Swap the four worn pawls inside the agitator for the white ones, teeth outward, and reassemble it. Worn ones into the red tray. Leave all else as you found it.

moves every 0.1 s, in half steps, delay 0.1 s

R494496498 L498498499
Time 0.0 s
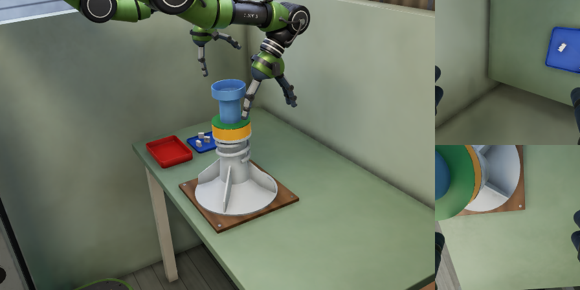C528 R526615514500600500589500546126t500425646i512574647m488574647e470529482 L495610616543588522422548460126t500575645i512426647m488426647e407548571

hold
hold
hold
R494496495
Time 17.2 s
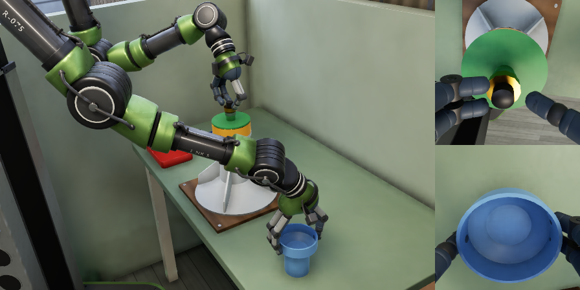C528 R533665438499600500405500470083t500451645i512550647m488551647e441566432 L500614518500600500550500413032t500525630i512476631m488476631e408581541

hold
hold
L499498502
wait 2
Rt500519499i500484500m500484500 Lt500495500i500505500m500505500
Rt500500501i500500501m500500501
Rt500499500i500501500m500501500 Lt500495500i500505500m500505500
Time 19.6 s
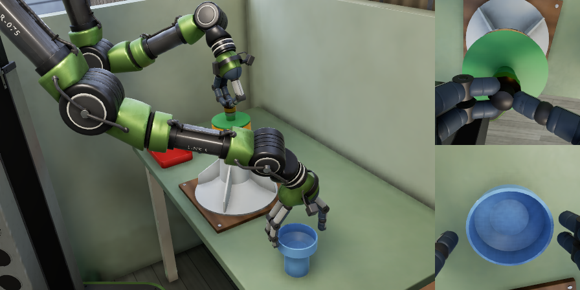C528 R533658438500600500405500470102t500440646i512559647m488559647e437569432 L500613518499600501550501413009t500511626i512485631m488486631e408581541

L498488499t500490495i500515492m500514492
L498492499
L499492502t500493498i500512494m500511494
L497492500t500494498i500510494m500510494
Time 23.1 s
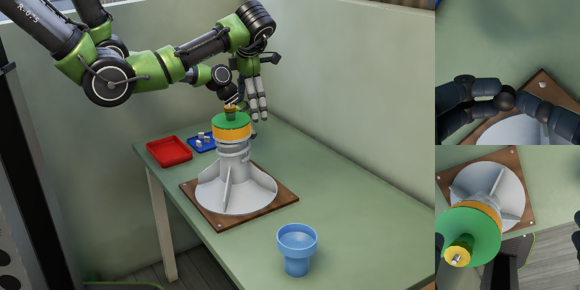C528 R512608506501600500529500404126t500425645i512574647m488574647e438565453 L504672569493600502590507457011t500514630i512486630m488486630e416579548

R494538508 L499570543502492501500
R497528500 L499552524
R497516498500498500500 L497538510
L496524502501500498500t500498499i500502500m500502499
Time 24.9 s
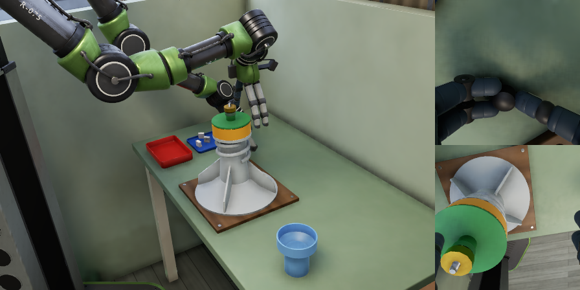C528 R512614508500600500538500407126t500425645i512574647m488574647e440564455 L504687576493600503592508461011t500514629i512486630m488486630e430575555

Lt500498499m500503499
Li500503498
Lt500497499
Lm500504498
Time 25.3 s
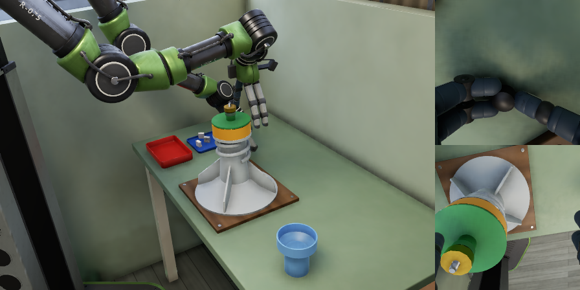C528 R511614508500600500538500407126t500425645i512574647m488574647e440564455 L504687576493600503592508461011t500513629i512486630m488486630e431575555

hold
R494498495 Lt500498500i500502499m500503499
R473498486 Lt500499500i500501500m500501500
R451498474 Lt500501500i500499500m500499500
R437498460 Lt500503500i500498500m500498500
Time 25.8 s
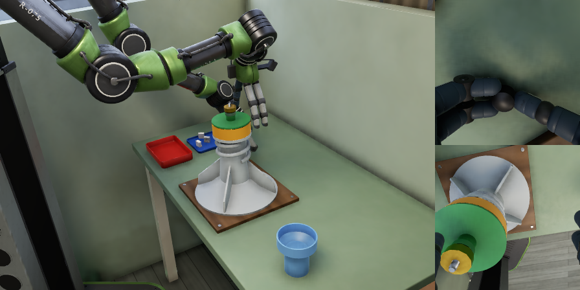C528 R511614508500600500538500407126t500425645i512574647m488574647e439564454 L504687576493600503592508461011t500513628i512486630m488486631e431575555

R436500449 Lt500504500i500497499m500497499
R455500434t500506503 Lt500505501i500496500m500496500
R485500429t500509504 Lt500512502i500491500m500491500
R523500452t500510505 Lt500513502i500493500m500493500
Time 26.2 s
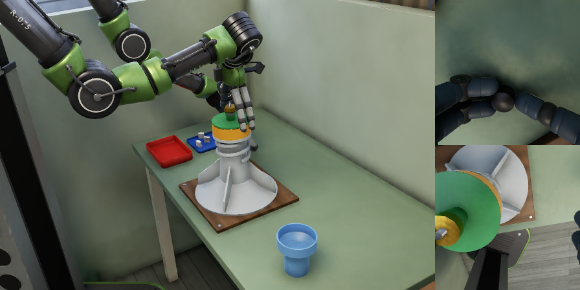C528 R502614502501600500538500407126t500418642i512574647m488574647e430570449 L504687577493600502592507461016t500516628i512483630m488482630e431575555

R551500487t500509504 Lt500512502m500496500
R563500524t500502501 Lt500509501i500499500
R560498547t500498499 Lt500507502
R539500564t500493497
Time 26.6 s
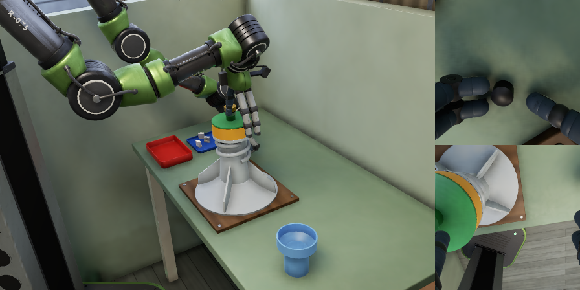C528 R507614497500600501538500408126t500431648i512574647m488574647e434568449 L504687576493600503592507461033t500526628i512476630m488476630e431574555

R514498570t500490496
R497498556t500488495 Lt500504502
Rt500489495 Lt500503503
Rt500497498
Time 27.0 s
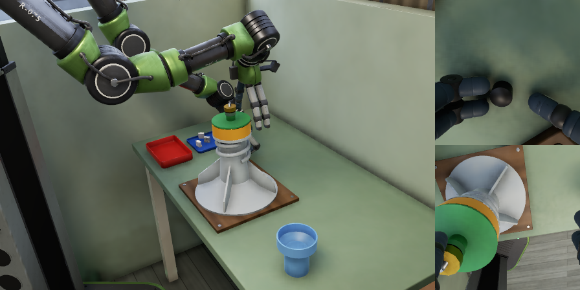C528 R512614506500600500538500407126t500426646i512574647m488574647e440564454 L504687576493600502592507461034t500528628i512476630m488476630e430575555

Rt500501501 Lt500501503
Rt500503502
Lt500500502
Lt500500502
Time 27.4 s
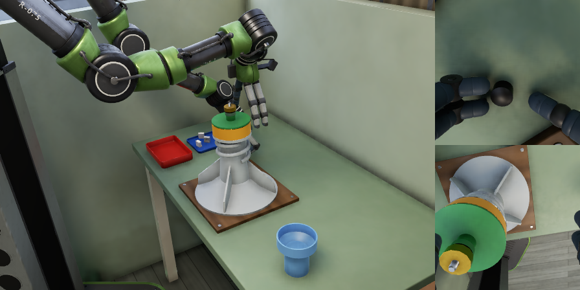C528 R511614508500600500538500407126t500423645i512574647m488574647e440563455 L504686576494600502592507461034t500527630i512476630m488476630e430575555

Rt500501500
R484498495 L494496501t500500502
R462498483 L494484501
R442498470 L495460496
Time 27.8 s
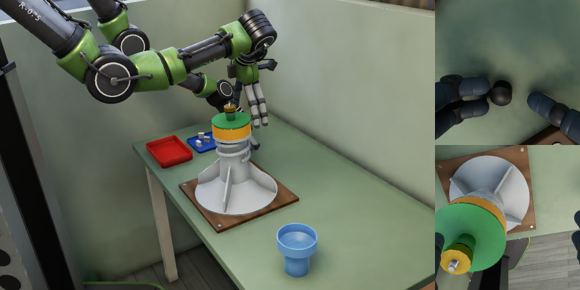C528 R511614508500600500538500407126t500425646i512574647m488574647e440564455 L504686576494600502592507461034t500527631i512476630m488476630e430575555

R433498455 L498430493500502500500t500499500
R443498440 L498400480500506500500t500498498
R466498427t500507504 L498382468501510498500
R501500437t500509505 L499372456500512497500
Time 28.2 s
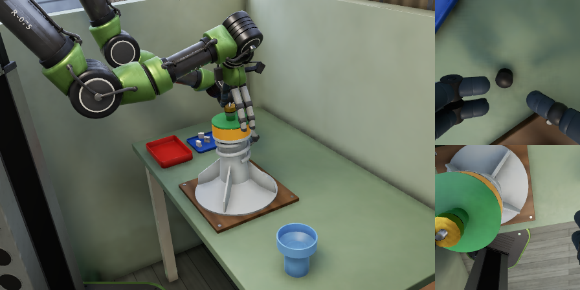C528 R502614502501600500538500407126t500418642i512574647m488574647e431570450 L504676576493600502591507459032t500526630i512476630m488476630e423578552

R539502470t500510505 L503370451498512499500
R561500507t500505502 L506372451498512499500
R566500536t500500499 L505372448498512499500
R552498556t500495498 L504372447498512499500
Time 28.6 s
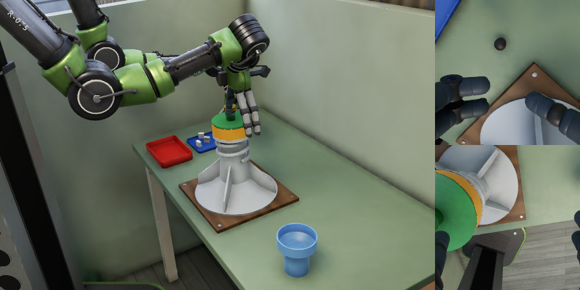C528 R507614497500600501539501408126t500431648i512574647m488574647e433569448 L505656567495600503588506453032t500525630i512476630m488476630e414580547

R525498568t500492497 L504372447497512498500
R490496558t500489496 L501372444497512498500
R455496525t500490495 L500372442497514498500
R436498490t500493496 L501372440497514498500
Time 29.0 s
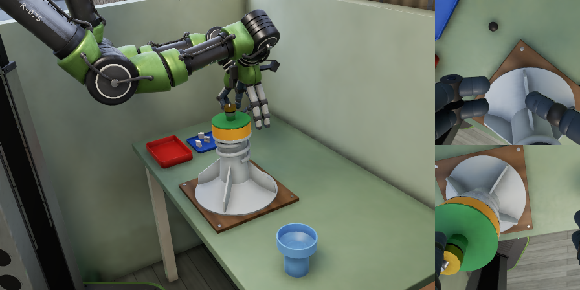C528 R512614506500600500538500407126t500425646i512574647m488574647e440564453 L506636560497600502585504448032t500525630i512476630m488476630e409581544

R431500461t500500499 L502372436497514498500
R445500444 L504376434497514498500
R469500430t500507504 L506382434497514498500
R503500441t500509505 L504402440498514499500
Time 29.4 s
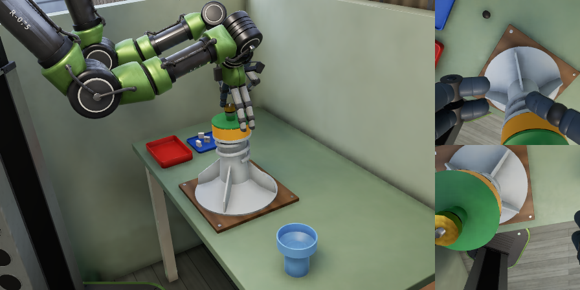C528 R502613502501600500538500407126t500418642i512574647m488574647e431570450 L507616550499600501581502441032t500525630i512476630m488476630e410580544

R538500471t500510505 L504436452498514499500
R559500506t500506503 L502466468498510499500
R564498535t500501500 L501486483
R552498556t500496498 L499496494498504499500
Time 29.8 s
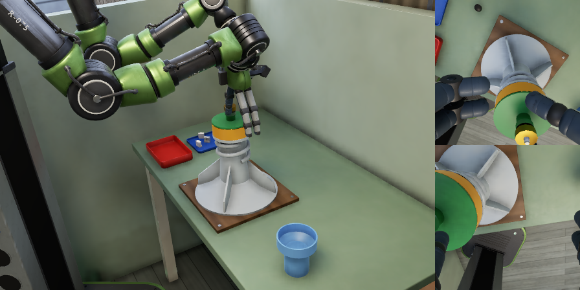C528 R507613497500600501539501408126t500431648i512574647m488574647e433569448 L508606542500600501577501436032t500525630i512476630m488476630e414580543

R527498569t500493497
R491498559t500489496
R455498528t500489496
R435498492t500492497 L494496498
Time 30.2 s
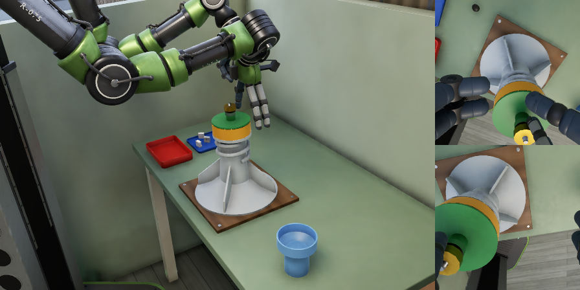C528 R512614506500600500538500407126t500426646i512574647m488574647e440564453 L508606542500600500576500435032t500525630i512476630m488476630e414580543

R431498461t500499499
R445500441
R469500430t500507503
R506500441t500509504
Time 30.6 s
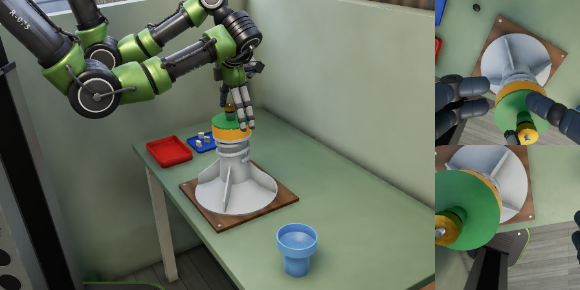C528 R502613502501600500538500407126t500418642i512574647m488574647e431570450 L507606542500600500576500435032t500525630i512476630m488476630e414580543

R539500473t500509504
R559500506t500505502
R563498537t500501501
R552498556t500496499
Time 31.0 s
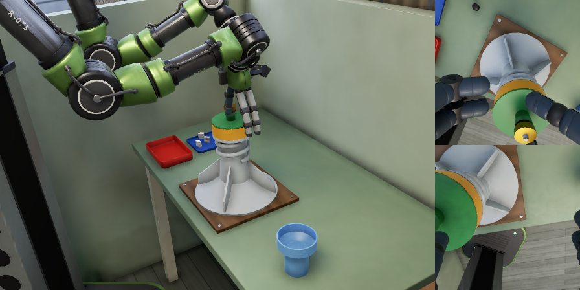C528 R507613497500600501539501408126t500431647i512574647m488574647e433569448 L508606542500600500576500435032t500525630i512476630m488476630e414580543

R527498569t500493498
R491498559t500489496
R455498528t500489496
R435498492t500492496
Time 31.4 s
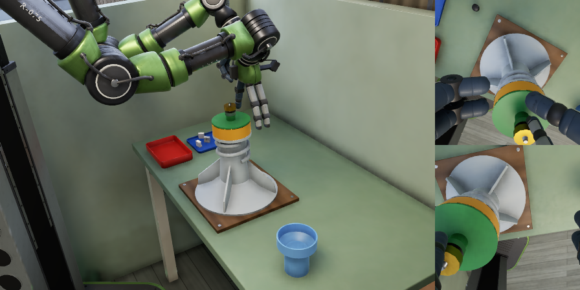C528 R512614506500600500538500408126t500426646i512574647m488574647e440564453 L508606542500600500576500435032t500525630i512476630m488476630e414580543

R431498461t500499499
R445498441
R469500430t500507503
R506500441t500509504
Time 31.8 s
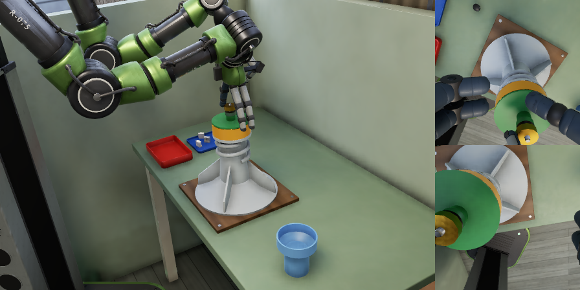C528 R502613502501600500538500407126t500418642i512574647m488574647e431570450 L507606542500600500576500435032t500525630i512476630m488476630e414580543

R539500473t500509504
R561498507t500504502
R564498535
R552498556t500496499
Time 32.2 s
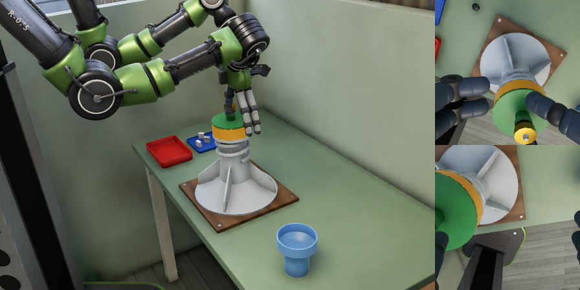C528 R507613497500600501539501408126t500430648i512574647m488574647e433569448 L508606542500600500576500435032t500525630i512476630m488476630e414580543

R525500571t500493498
R491498559t500489496
R455498528t500490496
R436496490t500493496
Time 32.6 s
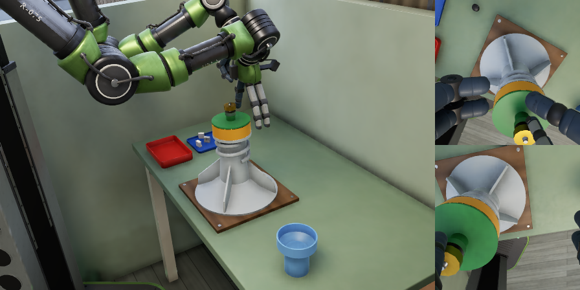C528 R512613506500600500538500408126t500425646i512574647m488574647e440564453 L508606542500600500576500435032t500525630i512476630m488476630e414580543

R431498461t500499499
R443500443
R469500430t500507503
R506500441t500509504
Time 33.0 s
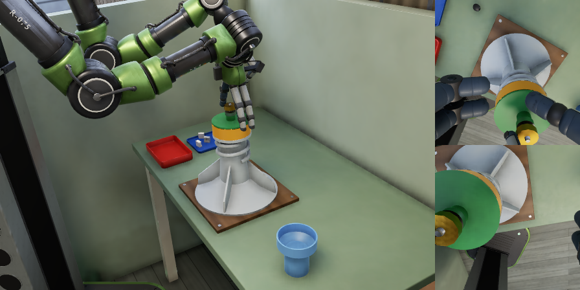C528 R502613502501600500538500407126t500418642i512574647m488574647e431570450 L507606542500600500576500435032t500525630i512476630m488476630e414580543

R539500473t500508504
R559500509t500503502
R563498537t500500501
R549498557t500495498
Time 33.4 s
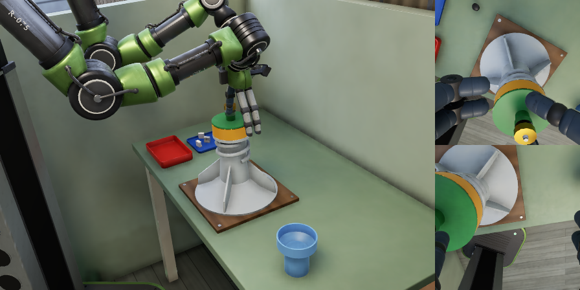C528 R507613497500600500538500408126t500431648i512574647m488574647e433569448 L508606542500600500576500435032t500525630i512476630m488476630e414580543

R522498569t500492497
R488498557t500489495
R455496525t500491496
R437496489t500498499
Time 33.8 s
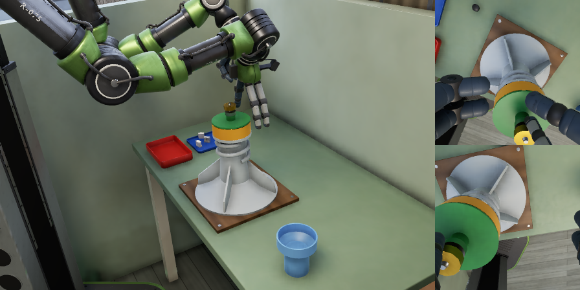C528 R511613506500600500538500407126t500424645i512574647m488574647e439564453 L508606542500600500576500435032t500525630i512476630m488476630e414580543

R431498461t500502501
R446500442t500505502
R472502429t500508504
R507500442t500509504
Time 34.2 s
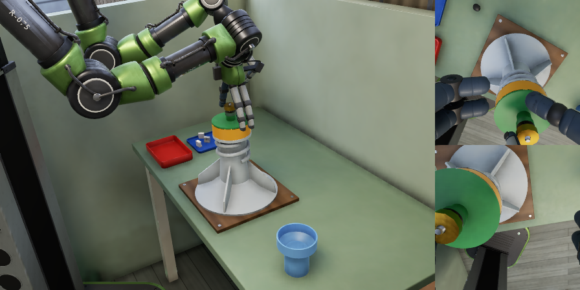C528 R502613502501600500538500408126t500419643i512574647m488574647e431570450 L507606542500600500576500435032t500525630i512476630m488476630e414580543

R539500473t500508503
R558500507t500502501
R561498536t500498499
R548498556
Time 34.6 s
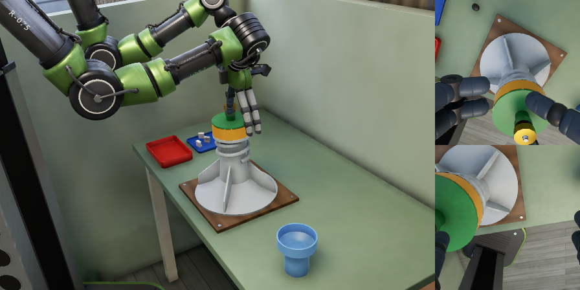C528 R507613497500600500538500408126t500431648i512574647m488574647e433569448 L508606542500600500576500435032t500525630i512476630m488476630e414580543

R522498569t500491497
R502498562t500489496
R492496542t500491496
Rt500497498
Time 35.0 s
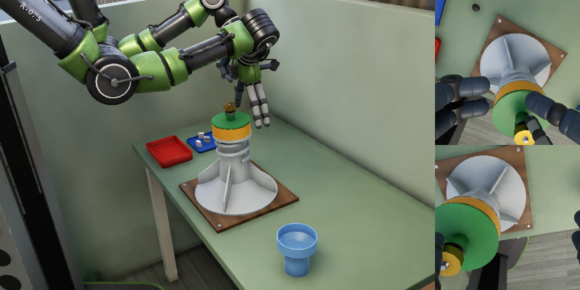C528 R512613506500600500538500407126t500424646i512574647m488574647e440564454 L508606542500600500576500435032t500525630i512476630m488476630e414580543

Rt500501500
Rt500503501
hold
hold
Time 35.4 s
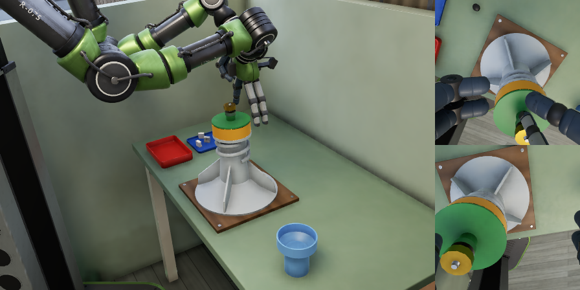C528 R512613508500600500538500407126t500424645i512574647m488574647e440563455 L508606542500600500576500435032t500525630i512476630m488476630e414580543

Lt500502502i500498502m500498502
Lt500513511i500487511m500488511
Lt500531517i500469517m500469517
Lt500542514i500462514m500462514
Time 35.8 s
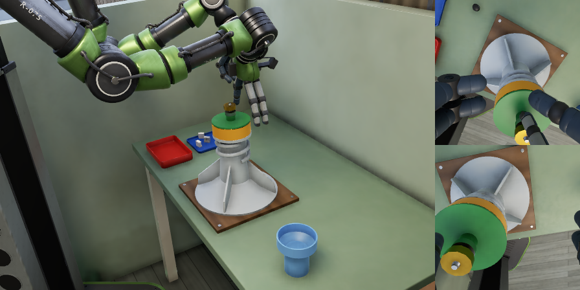C528 R512613508500600500538500407126t500424645i512574647m488574647e440563455 L508606542500600500576500435047t500532637i512469638m488469638e414580543

Lt500535506i500468506m500467506
hold
Lt500509498i500489498m500489498
Li500494499
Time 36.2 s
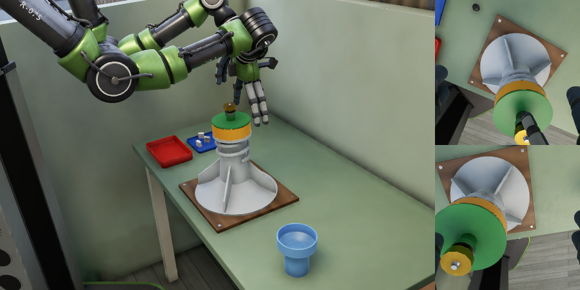C528 R512613508500600500538500407126t500424645i512574647m488574647e440563455 L508606542500600500576500435124t500572647i512431647m488431648e414580543

hold
R497490498t500506501i500495500m500495500 Lt500492500i500509500m500508500
R497476498 Lt500488500i500512500m500512500
R485458490500502500500t500505500 Lt500489500i500511500m500512500
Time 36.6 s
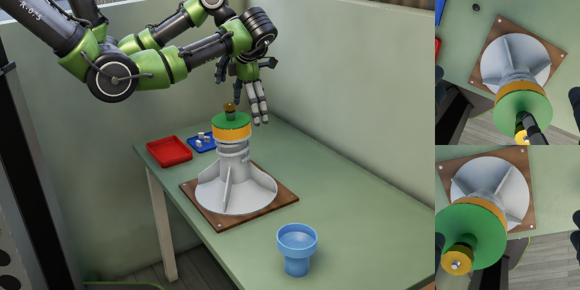C528 R512612508500600500538500407126t500428646i512571647m488571647e440563455 L508606542500600500576500435121t500570646i512432647m488432647e414580543

R462444480500506500500t500503499i500497499m500497499 Lt500490499i500510499m500511499
R432438464500514500500t500502500i500499500m500499500 L495498493t500490500i500511500m500511500
R397440447500524500500t500501500i500498500m500498500 L492496484500504500500t500489500i500511500m500511500
R378448435500534500500t500503501i500498501m500498501 L486492466500514500500t500489500i500512500m500512500
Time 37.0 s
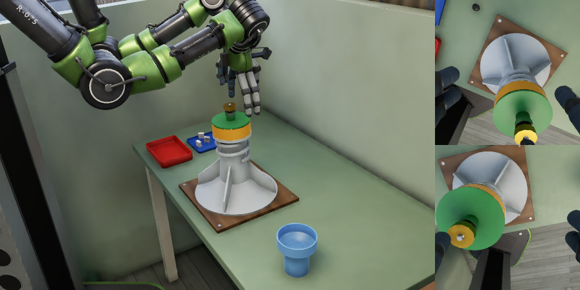C528 R506604505501600500534500406119t500432646i512568647m488568647e436566453 L508606542500600500576500435093t500556646i512446647m488446647e414580543

R371460431499544502500t500501500i500499500m500499500 L479486445500530500500t500489500i500512500m500512500
R387472439500544503500t500503500i500498500m500498500 L475480429500548500500t500489500i500512500m500512500
R415484456500538503500t500506501i500496501m500496501 L472478416500568500500t500489500i500512500m500512500
R445492472502526501500t500499499i500501499m500501499 L471490411500576500500t500489500i500512500m500512500
